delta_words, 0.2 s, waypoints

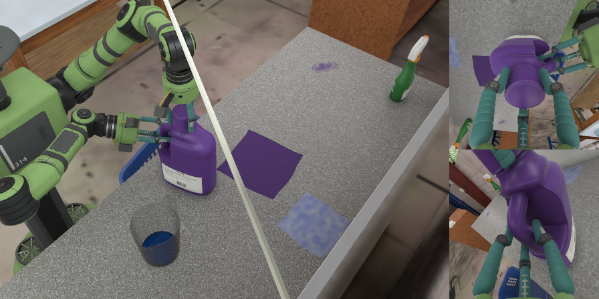R -143 903 804, 96 26 9, 9 1 -100, 34. L -97 809 768, 0 100 0, -100 0 -4, 56. Camera 1070, 1 77 64, 100 -1 0

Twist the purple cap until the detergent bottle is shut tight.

R right 0 tipaway 0 close 34 L down 3 cw 19 close 10
